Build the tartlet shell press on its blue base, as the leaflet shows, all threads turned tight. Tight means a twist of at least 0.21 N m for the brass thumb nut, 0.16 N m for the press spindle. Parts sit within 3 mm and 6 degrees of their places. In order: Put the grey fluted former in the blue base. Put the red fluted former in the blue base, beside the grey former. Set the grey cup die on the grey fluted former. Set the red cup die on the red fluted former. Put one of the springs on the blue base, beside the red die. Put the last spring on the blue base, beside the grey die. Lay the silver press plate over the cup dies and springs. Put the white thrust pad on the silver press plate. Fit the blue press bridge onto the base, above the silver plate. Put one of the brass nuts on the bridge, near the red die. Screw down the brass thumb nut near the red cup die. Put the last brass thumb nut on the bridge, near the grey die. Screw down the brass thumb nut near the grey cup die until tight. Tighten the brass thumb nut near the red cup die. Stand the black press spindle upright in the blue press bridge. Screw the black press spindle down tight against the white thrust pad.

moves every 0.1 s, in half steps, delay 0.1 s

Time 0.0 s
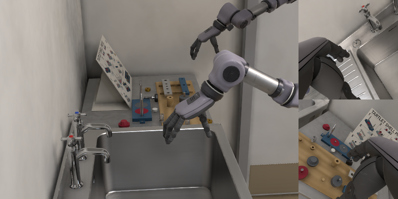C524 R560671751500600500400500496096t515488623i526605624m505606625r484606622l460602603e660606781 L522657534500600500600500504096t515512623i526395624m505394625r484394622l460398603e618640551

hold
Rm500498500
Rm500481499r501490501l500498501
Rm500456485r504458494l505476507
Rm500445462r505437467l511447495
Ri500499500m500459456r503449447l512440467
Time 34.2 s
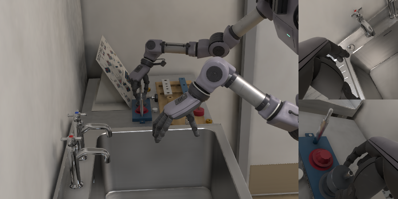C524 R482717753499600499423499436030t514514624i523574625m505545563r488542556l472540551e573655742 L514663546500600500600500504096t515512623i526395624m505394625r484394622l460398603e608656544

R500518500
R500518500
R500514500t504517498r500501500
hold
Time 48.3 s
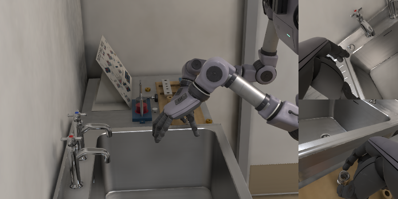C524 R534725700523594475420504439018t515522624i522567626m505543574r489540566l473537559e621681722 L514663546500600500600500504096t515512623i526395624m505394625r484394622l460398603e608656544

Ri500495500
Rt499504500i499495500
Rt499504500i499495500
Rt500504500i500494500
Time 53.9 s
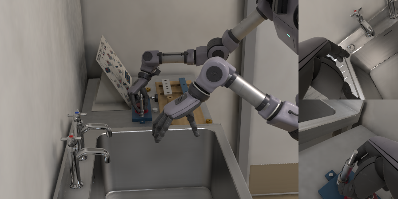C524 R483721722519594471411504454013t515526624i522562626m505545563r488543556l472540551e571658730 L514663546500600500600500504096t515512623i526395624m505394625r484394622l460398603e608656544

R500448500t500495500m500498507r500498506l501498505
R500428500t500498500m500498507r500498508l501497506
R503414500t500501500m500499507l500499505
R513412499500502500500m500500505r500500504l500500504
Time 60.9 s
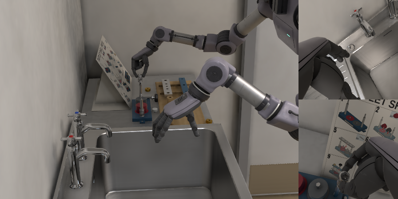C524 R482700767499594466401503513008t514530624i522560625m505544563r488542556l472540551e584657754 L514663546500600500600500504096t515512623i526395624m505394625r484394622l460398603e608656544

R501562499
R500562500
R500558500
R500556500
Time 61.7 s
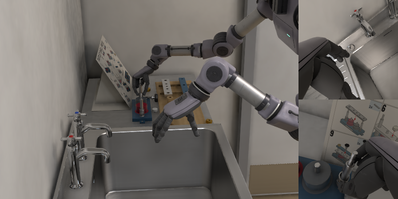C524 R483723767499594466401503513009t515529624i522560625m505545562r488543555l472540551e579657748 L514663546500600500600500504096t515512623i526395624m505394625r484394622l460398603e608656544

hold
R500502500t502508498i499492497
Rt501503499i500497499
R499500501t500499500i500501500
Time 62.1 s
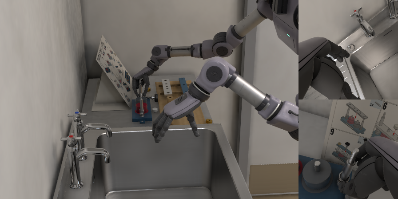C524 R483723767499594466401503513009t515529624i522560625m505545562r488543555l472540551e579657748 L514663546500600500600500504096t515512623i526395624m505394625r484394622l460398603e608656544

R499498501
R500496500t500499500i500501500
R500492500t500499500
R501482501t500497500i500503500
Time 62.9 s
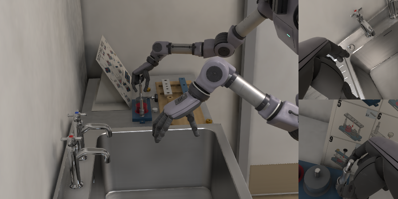C524 R482712767498594466401503513019t515522624i522569626m505543567r488541560l473539554e583658752 L514663546500600500600500504096t515512623i526395624m505394625r484394622l460398603e608656544

R507402507501498499500m500500505r500500505l500500504
R528432529508496500500l500500502
R550470552513492502500m500500502r500500502
R570504566517490500500m500500501l500500501
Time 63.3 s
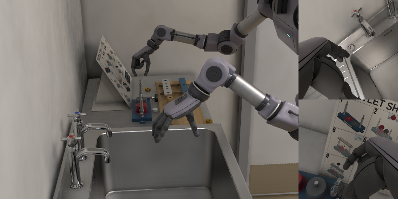C524 R485695770499595470401502512019t515522624i523570626m505543573r489540565l473538559e587657758 L514662546500600500600500504096t515512623i526395624m505394625r484394622l460398603e608656544

R572522572520490500500
R570530572521490502500
R568532570520490503500
R571532573520488503500
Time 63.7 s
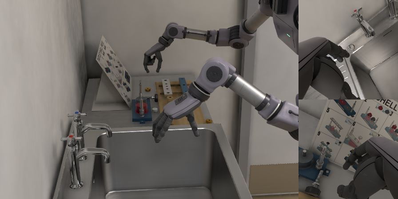C524 R502699787499599486400500504019t515522624i523570626m505543574r489540566l473538560e607653773 L514662546500600500600500504096t515512623i526395624m505394625r484394622l460398603e608656544

R570534569518490502500
R554544556516492502500
R538554539511494500500
R520552517
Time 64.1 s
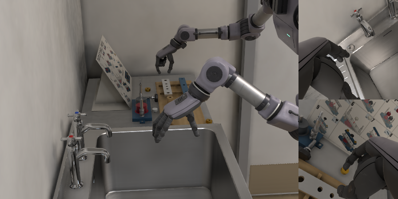C524 R515708802498600498400498497019t515522624i523570626m505543574r489540566l473538560e617649779 L514663546500600500600500504096t515512623i526395624m505394625r484394622l460398603e608656544

R507540504
R500520500
hold
hold
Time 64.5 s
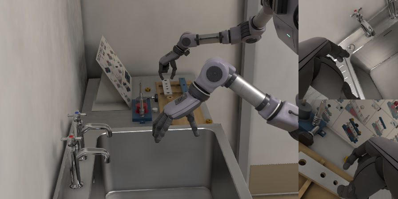C524 R517716803498600499400498496019t515522624i523570626m505543574r489540566l473538560e616651777 L514663546500600500600500504096t515512623i526395624m505394625r484394622l460398603e608656544

R500500500
Ri500501500
Rt500497501i500506501m500500504
Rt500486502i502517502m500505523
Rt500474501i502526501m500529544
Rt500471498i502525499m500552544
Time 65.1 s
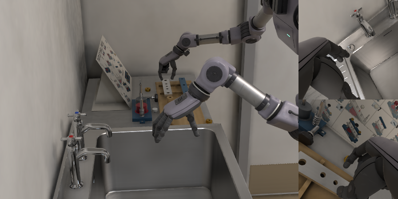C524 R517716803498600500400498496034t515514626i524582628m505544589r489540566l473538560e616651777 L514663546500600500600500504096t515512623i526395624m505394625r484394622l460398603e608656544

Rt500479497i502518497m500555526
Ri501509497m500534506
Rm500517500
hold
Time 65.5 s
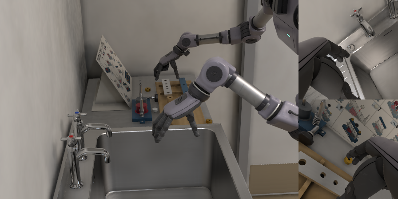C524 R517716803498600500400498496096t515489623i526604625m505600626r489540566l473538560e616652777 L514663546500600500600500504096t515512623i526395624m505394625r484394622l460398603e608656544

Ri500501500m500503500
hold
hold
hold
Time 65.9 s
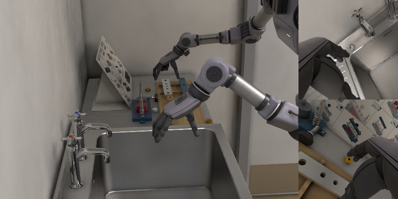C524 R517716803498600500400498496096t515488623i526606624m505606625r489540566l473538560e616651777 L514663546500600500600500504096t515512623i526395624m505394625r484394622l460398603e608656544

R500510500t500508501i500497501m500496500
R499520499t500511501i499494501m500493500
R499528499t500513501i499491501m500490500
R497530500501500501500t500511500i499490500m500489500
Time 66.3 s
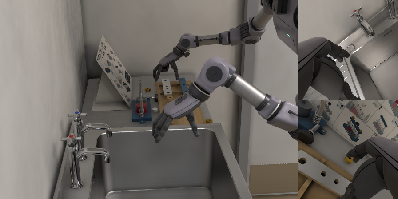C524 R517718803499600500400499496089t515497624i525600626m505601625r489540566l473538560e614653775 L514663546500600500600500504096t515512623i526395624m505394625r484394622l460398603e608656544

R499532501t500511500i499490500m500489500
R499532499t500507500i499490500m500489500
R499528499t500507500i499490500m500489500
R500520500t500505500i499491500m500495500
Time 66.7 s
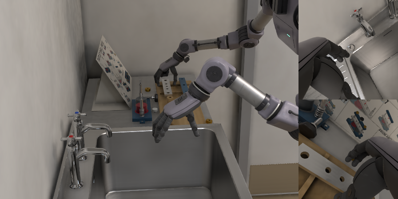C524 R516725803498600500400498496063t515509624i524587626m505587625r489540566l473538560e612657771 L514663546500600500600500504096t515512623i526395624m505394625r484394622l460398603e608656544

R501512501i500496500m500495500
R500504500t500501500i500500499m500499500
Rt500505500i500498500m500496500r500500499l500500499
Rt501500500i500499500m500499500r500500501l500500499
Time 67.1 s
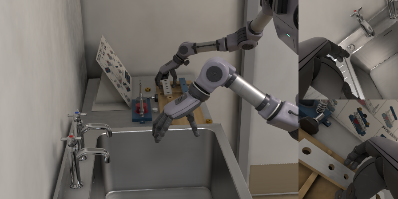C524 R516728803498600500400498496054t515513624i524582625m505581625r489540566l473538560e611657771 L514663546500600500600500504096t515512623i526395624m505394625r484394622l460398603e608656544

Rt500506500i500496500m500497500r500500499
Rt500501500i500498500r500500501l500500501
Rt500504500i500495500m500495500l500500501
Rt500504500i500495500m500495500
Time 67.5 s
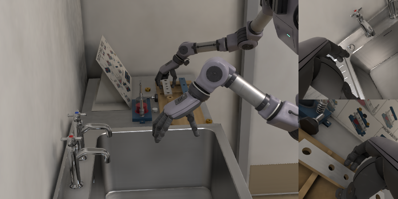C524 R516728803498600500400498496047t515517624i523578625m505578625r489540566l473538559e611657771 L514663546500600500600500504096t515512623i526395624m505394625r484394622l460398603e608656544

Ri500495500m500495500
Rt500504500i500495500m500495500
Rt500504500i500495500m500495500
Rt500501500i500499500m500499500
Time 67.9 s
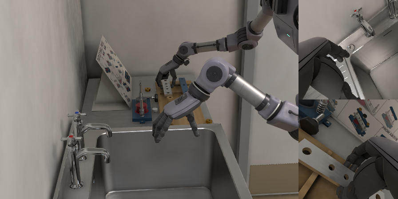C524 R516728803498600500400498496037t515520625i523572626m505572626r489540567l473538560e611657771 L514663546500600500600500504096t515512623i526395624m505394625r484394622l460398603e608656544

Rt501514497i500494499m500495498r500500498l500500498
Rt502527493i499488497m500489496r500500497
Rt503534488i499484495m500484494r500500497l500500497
Rt503532489r500500497
Rt504533489i499482495m500483494r500500497l500500498
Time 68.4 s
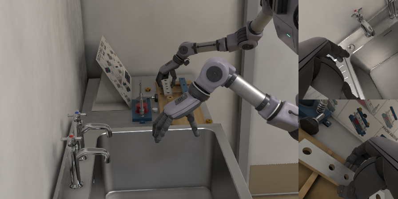C524 R516728803498600500400498496034t515523624i523572625m505572625r489540563l473538557e611657771 L514663546500600500600500504096t515512623i526395624m505394625r484394622l460398603e608656544

Rr500500497l500500498
Rr500500497l500500498
R500496500
R500482500t504533488r500501497l500501498
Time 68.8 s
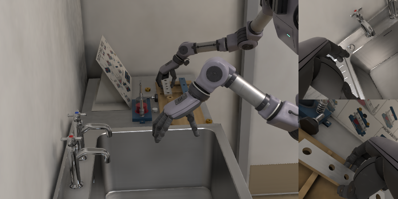C524 R516728803498600500400498496034t515522624i523571625m505571625r489540560l473538555e611657771 L514663546500600500600500504096t515512623i526395624m505394625r484394622l460398603e608656544

R497466497
R486450480
R477442459r500501498l500501498
R464446437
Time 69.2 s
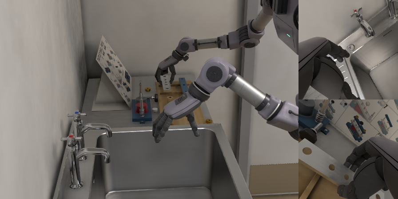C524 R514719800498600500400498496034t515522624i523571625m505571625r488541557l473539553e613656773 L514663546500600500600500504096t515512623i526395624m505394625r484394622l460398603e608656544

R456452423
R452458416
R451458414
R453458417
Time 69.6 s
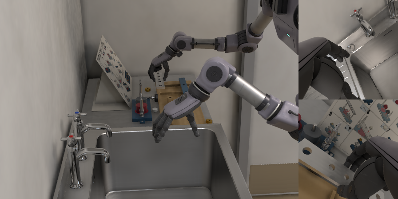C524 R504708780498600500400498496034t515523624i523571625m505571625r488542556l472539551e608661765 L514663546500600500600500504096t515512623i526395624m505394625r484394622l460398603e608656544

R452456416
R453458417501500499500
R453458417
R453458417
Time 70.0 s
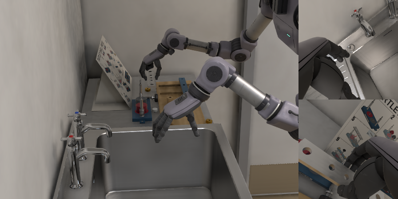C524 R494699762499600501400499496034t515522624i523571625m505571625r488542556l472539551e597667750 L514663546500600500600500504096t515512623i526395624m505394625r484394622l460398603e608656544

R455462419
R457476424
R464494437
R479514464
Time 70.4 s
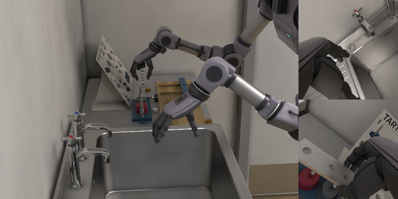C524 R485694745499600501400499496034t515523624i523571625m505571625r488542556l472539551e586668734 L514662546500600500600500504096t515512623i526395624m505394625r484394622l460398603e608656544

R492526486
R500520500
R501506501
hold
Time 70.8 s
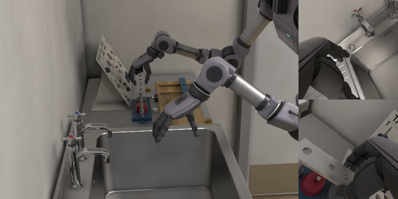C524 R484698744499600501400499496034t515523624i523571625m505571625r488542556l472539551e586669732 L514663546500600500600500504096t515512623i526395624m505394625r484394622l460398603e608656544

hold
R499508499
R499520499
R499532499
R500538500
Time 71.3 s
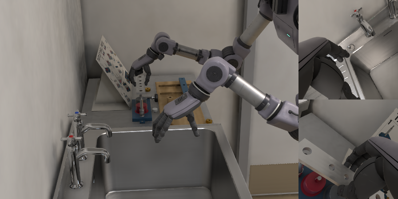C524 R484701743499600501400499496034t515523624i523571625m505571625r488542556l472539551e586669731 L514663546500600500600500504096t515512623i526395624m505394625r484394622l460398603e608656544

R500538500
R500532500
R500518500
hold
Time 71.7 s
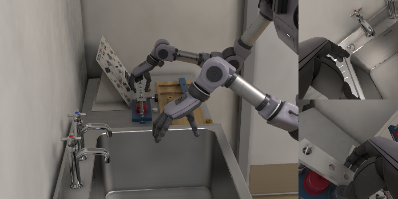C524 R484709743499600501400499496034t515522624i523571625m505571625r488542556l472539551e587670730 L514663546500600500600500504096t515512623i526395624m505394625r484394622l460398603e608656544

hold
hold
hold
R499508501
R499522501
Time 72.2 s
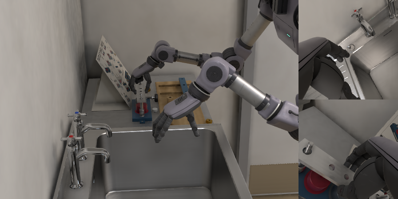C524 R484709743498600501400499496034t515522624i523571625m505571625r488542556l472539551e587670730 L514663546500600500600500504096t515512623i526395624m505394625r484394622l460398603e608656544

R500534500
R500540500
R500534500
R500522500
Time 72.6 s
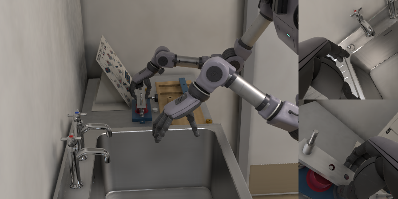C524 R484718743499600501400499496034t515522624i523571625m505571625r488542556l472539551e587670729 L514663546500600500600500504096t515512623i526395624m505394625r484394622l460398603e608656544

R500510500
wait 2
R500500500t504526493i499487497m500487496r500501500l500501499
R499502501t501509498i500495499m500495499l500501500
R500500500t500499500i500501500m500501500r500499500l500499500
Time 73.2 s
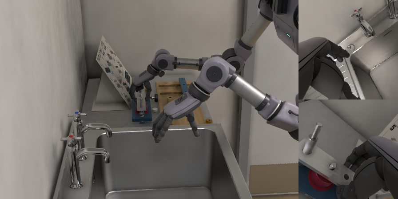C524 R483719743498600501400498496035t515522624i523571625m505571625r488543556l472540551e587670729 L514663546500600500600500504096t515512623i526395624m505394625r484394622l460398603e608656544

Rr500499500l500499501
R500498500i500501500m500501500
R500494500t500500499i500501500m500501500
R500482500t500498500i500503500m500503500
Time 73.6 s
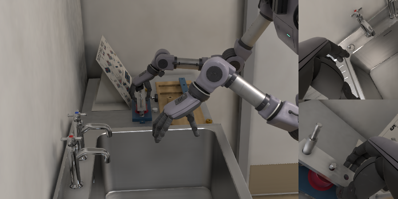C524 R484719743499600501400499496039t515520624i523573625m505574625r488542556l472539552e587670729 L514663546500600500600500504096t515512623i526395624m505394625r484394622l460398603e608656544

R500470500t500493500i501507500m500507500r500499503l500499502
R503456500500492500500t500492500i501508500m500507500r500499505l500499504
R507448499501482501500t500495500i500504500m500504500r500500507l500499505
R513466499503474503500r500499506l500499505
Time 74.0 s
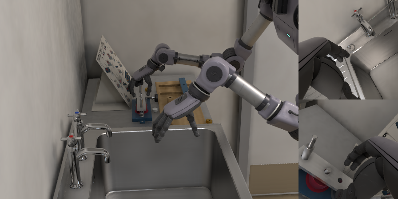C524 R484709743498600502401498490053t515513624i524581625m505581625r489541561l473538555e588670731 L514663546500600500600500504096t515512623i526395624m505394625r484394622l460398603e608656544

R517490497504468504500r500499505
R517498495503466506500t500501500l500500502
R516500496501466504500l500500501
R514498497503466503500
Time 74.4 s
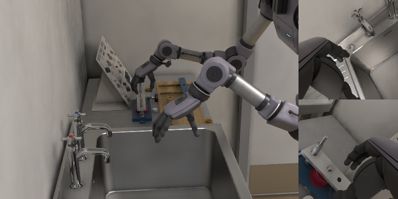C524 R488708742493600503406495465052t515513624i524580625m505581625r489540565l473538559e591670737 L514663546500600500600500504096t515512623i526395624m505394625r484394622l460398603e608656544

R516498499504466504500
R517500497503466506500
R517500497503466503500
R516498496503466503500
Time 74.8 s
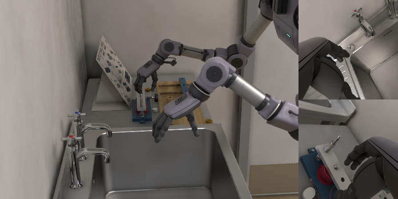C524 R491708742489599504417493444052t515513624i524580625m505581625r489540566l473538559e593670741 L514663546500600500600500504096t515512623i526395624m505394625r484394622l460398603e608656544

R514498497504466504500
R517500497504466504500
R517498497503466503500
R516498499503466503500
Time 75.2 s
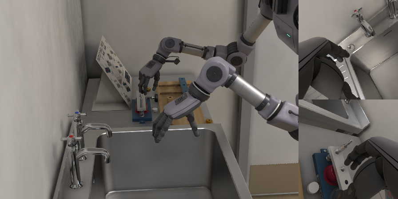C524 R495707741485599504437493422052t515513624i524580625m505581625r489540566l473538559e594668746 L514663546500600500600500504096t515512623i526395624m505394625r484394622l460398603e608656544

R514498497503466506500
R516498496503466506500
R517502497503466503500
R513512499503470503500
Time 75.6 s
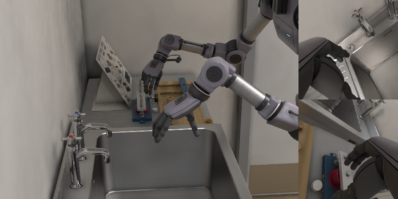C524 R498707741481598502457493410052t515513624i524580625m505581625r489540566l473538559e593666748 L514663546500600500600500504096t515512623i526395624m505394625r484394622l460398603e608656544

R510522499503476503500
R507530499501486501500
R503532500
R500520500
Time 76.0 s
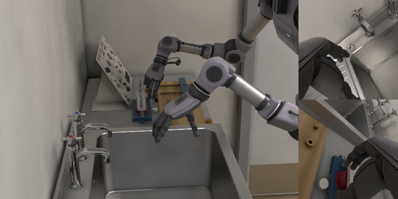C524 R499712740479598500471494404052t515513624i524580625m505581625r489540566l473538559e592666748 L514663546500600500600500504096t515512623i526395624m505394625r484394622l460398603e608656544

hold
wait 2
Rt500497501i500504501m500495498
Rt500490502i501512502m500482489
Rt500481500i502518500m500469471
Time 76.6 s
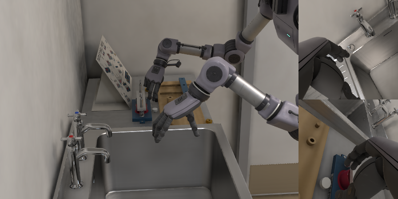C524 R499714740479598500471494404054t515511625i524583626m505577624r489540566l473538559e592666747 L514663546500600500600500504096t515512623i526395624m505394625r484394622l460398603e608656544

Rt501479498i502519498m500470458
Rm500484465
Rt500492498m500495479
Rm500499491
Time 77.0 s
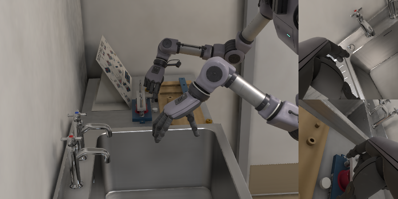C524 R499714740479598500471494404070t515489624i526605625m505544580r489540566l473538559e592666747 L514663546500600500600500504096t515512623i526395624m505394625r484394622l460398603e608656544

hold
hold
hold
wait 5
R500506500501498499500t500506501i500496501
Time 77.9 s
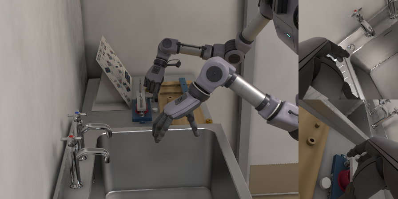C524 R499714740479598500471494404072t515488623i526605625m505544574r489540566l473538559e592666747 L514663546500600500600500504096t515512623i526395624m505394625r484394622l460398603e608656544

R500514500501496499500t500510501i499492501
R499516499500496500500t500512501i499490501
R500516500500496500500t500511500i499490500
R500520500500496500500t500511500i499490500
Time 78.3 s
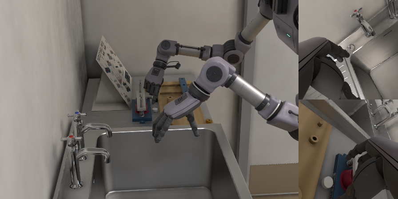C524 R499717740479598500474495404053t515501624i525594626m505544574r489540566l473538559e590666746 L514663546500600500600500504096t515512623i526395624m505394625r484394622l460398603e608656544

R500524500500496500500t500511500i499490500
R500528500500494500500t500511500i499490500
R500530500500494500500t500511500i499489500
R500528500500494500500t500511500i499489500
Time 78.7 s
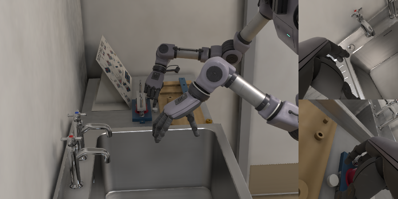C524 R499723740479598499478495403033t515514624i524580626m505544574r489540566l473538559e588665744 L514663546500600500600500504096t515512623i526395624m505394625r484394622l460398603e608656544

R500526500t500501500i500497500
R500520500t501511498i499487497m500500498r500501499l500500499
R500516500t500497500i500497500m500500501r500500501l500500501
R500514500t500501500i500498500m500500501r500500501
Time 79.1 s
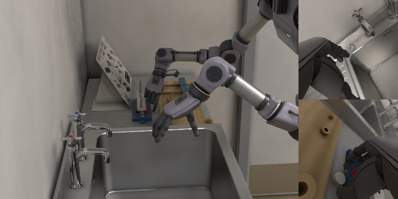C524 R499728740479598499479495402019t516522623i522569624m505544573r489540565l473538559e586665743 L514663546500600500600500504096t515512623i526395624m505394625r484394622l460398603e608656544

R500514500t500502500i500498500m500500501l500500501
R500510500t501516497i499486496m500500497r500500498l500500498
Rt500501500i500501500m500500499r500501500l500500499
Rm500500501r500500501
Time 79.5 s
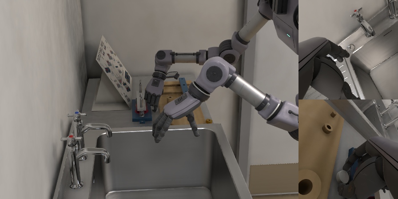C524 R499730740479598499479495402012t516527623i522564624m505544573r489540565l473538559e585665742 L514663546500600500600500504096t515512623i526395624m505394625r484394622l460398603e608656544

Rt500493502i501509502r500500501l500500501
Rt499499501i500501501m500500501
Rt500505500i500496500
Rt500507500
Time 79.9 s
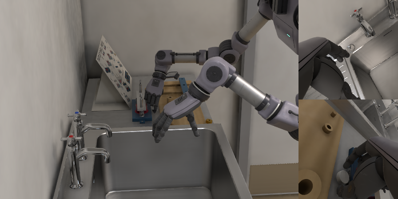C524 R499730740479598499479495402019t515523625i523570626m505544574r489540566l473538559e585665742 L514663546500600500600500504096t515512623i526395624m505394625r484394622l460398603e608656544

Rt500506500i499495500
Rt500504500i500496500
Rt500504500i500496500
Rt500501500i500499500
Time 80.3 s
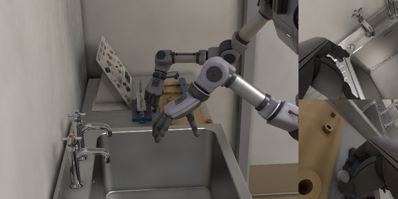C524 R499730740479598499479495402011t515528625i522566626m505544574r489540566l473538559e585665742 L514663546500600500600500504096t515512623i526395624m505394625r484394622l460398603e608656544

Rt501505498i500495498m500500499r500500499l500500499
Rt501509497i499491497m500500497r500500497l500500497
Rt501510497i499490497
Rm500500497r500500497
Rm500500497r500500497l500500498
